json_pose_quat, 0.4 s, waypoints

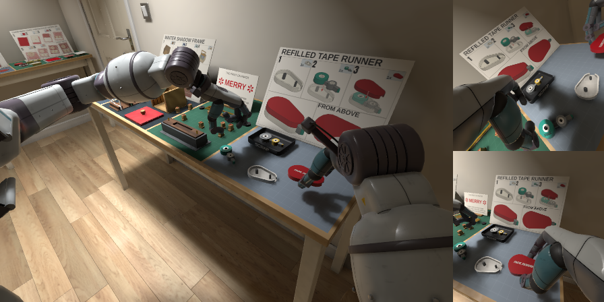R 707 -63 71, -11 48 -87, 98 22 0, 23, tips 22 28 153, 22 87 154, 9 55 79. L 701 253 69, 1 0 -100, -97 23 -1, 26, tips 25 -26 134, 25 -91 136, 8 -54 92. Camera 298 -318 466, 46 69 -57, 80 -60 -7
{"right": {"position": [0.707, -0.063, 0.071], "rotation": [0.198, -0.603, -0.756, -0.158], "gripper": 0.023, "thumb": [0.022, 0.028, 0.153], "index": [0.022, 0.087, 0.154], "middle": [0.009, 0.055, 0.079]}, "left": {"position": [0.701, 0.253, 0.069], "rotation": [0.005, -0.621, 0.784, -0.001], "gripper": 0.026, "thumb": [0.025, -0.026, 0.134], "index": [0.025, -0.091, 0.136], "middle": [0.008, -0.054, 0.092]}}

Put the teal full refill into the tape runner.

{"right": {"position": [0.707, -0.064, 0.071], "rotation": [0.198, -0.604, -0.756, -0.158], "gripper": 0.008, "thumb": [0.026, 0.057, 0.145], "index": [0.027, 0.059, 0.146], "middle": [0.009, 0.055, 0.078]}, "left": {"position": [0.679, 0.262, 0.055], "rotation": [-0.001, -0.597, 0.802, 0.001], "gripper": 0.027, "middle": [0.009, -0.054, 0.092]}}
